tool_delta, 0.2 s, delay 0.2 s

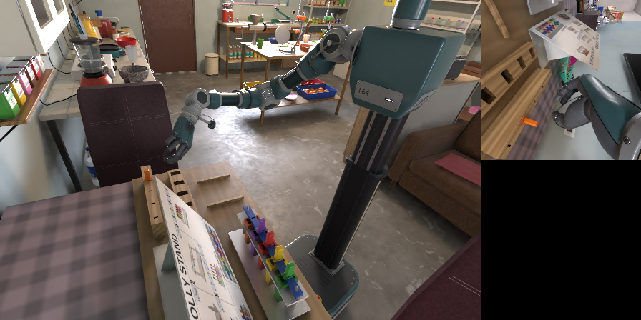R -214 486 685, -69 66 -31, 40 0 -91, 20, tips 15 30 124, 23 64 126, 7 65 125, -10 40 66, -21 39 59. Camera 673, 3 58 82, 100 -6 0

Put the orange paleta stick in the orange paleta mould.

R513468543500492500499t500500500i500500500m500500500r500500501l501500500
